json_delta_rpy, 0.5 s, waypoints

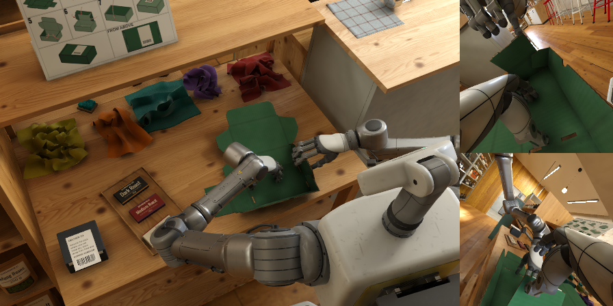R 488 -59 157, 8 57 -82, 11 81 57, 68, tips 12 9 135, 25 94 135, 6 94 135, -11 94 131. L 533 51 18, 1 -1 -100, -17 99 -1, 79, tips 11 -3 134, 25 -99 135, 6 -98 135, -11 -99 131. Base. Camera -277 500 1433, 55 -21 -81, -29 -95 5

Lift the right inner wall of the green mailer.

{"right": {"position": {"x": 4.3, "y": -84.8, "z": -21.3}, "rotation": {"roll": 4.3, "pitch": -0.3, "yaw": -0.8}, "thumb": {"thumb_x": 0.0, "thumb_y": 0.0, "thumb_z": -0.9}, "index": {"index_x": 0.0, "index_y": 0.2, "index_z": 0.0}, "middle": {"middle_x": 0.0, "middle_y": 0.1, "middle_z": 0.0}, "ring": {"ring_x": 0.0, "ring_y": 0.1, "ring_z": 0.0}}, "left": {"position": {"x": -0.3, "y": 1.2, "z": -8.1}, "rotation": {"roll": 0.6, "pitch": 0.5, "yaw": 0.3}, "thumb": {"thumb_x": 0.1, "thumb_y": -2.9, "thumb_z": 0.4}, "index": {"index_x": 0.1, "index_y": -0.2, "index_z": 0.0}, "middle": {"middle_x": -1.4, "middle_y": -5.2, "middle_z": 1.6}, "ring": {"ring_x": 0.1, "ring_y": 0.2, "ring_z": 0.0}}, "base": {"forward": -0.1, "left": 0.0, "turn_left": 0.0}}
